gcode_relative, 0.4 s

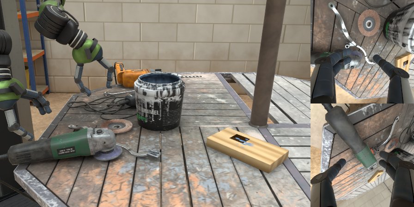R 475 -89 129, 11 52 -85, -50 76 40, 79, tips 0 -49 146, 12 48 147, -12 48 147. L 477 121 186, 13 19 -97, 47 85 23, 51, tips 0 35 146, 12 -33 147, -12 -33 147. Camera 1240 -415 476, -65 68 -35, 72 69 1

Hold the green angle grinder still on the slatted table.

T1 G91 G1 X9.7 Y1.3 Z-7.3 A0.8 B-10.2 C13.4 S79.6
T2 G91 G1 X3.1 Y-32.9 Z-11.9 A2.1 B4.5 C-16.2 S51.7
